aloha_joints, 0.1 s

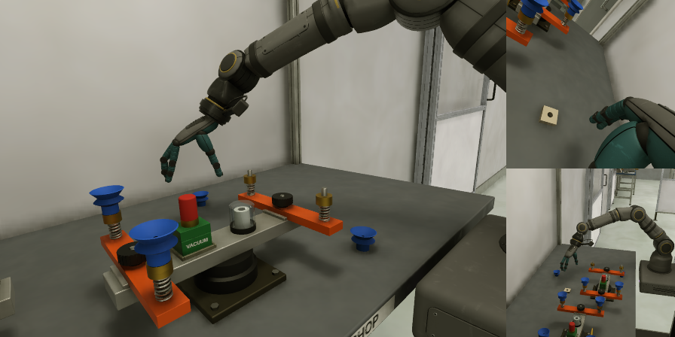R joints -12 38 10 74 26 43 -56, 566 251 108, -1 0 -100, 52 85 0, 81, tips 13 -11 103, 18 87 105, 4 90 105. Torso joints 519. Base. Camera 58 506 247, 76 -61 -23, -63 -77 -6
[-0.203, 0.663, 0.175, 1.285, 0.450, 0.750, -0.970, 1.00, 0.013, -0.011, 0.103, 0.018, 0.087, 0.105, 0.004, 0.090, 0.105, 0.519, 0.000, 0.000, 0.000]

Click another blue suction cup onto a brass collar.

[-0.197, 0.799, 0.089, 1.106, 0.428, 0.732, -0.839, 1.00, 0.013, -0.011, 0.103, 0.018, 0.089, 0.104, 0.004, 0.089, 0.105, 0.519, 0.000, 0.000, 0.000]
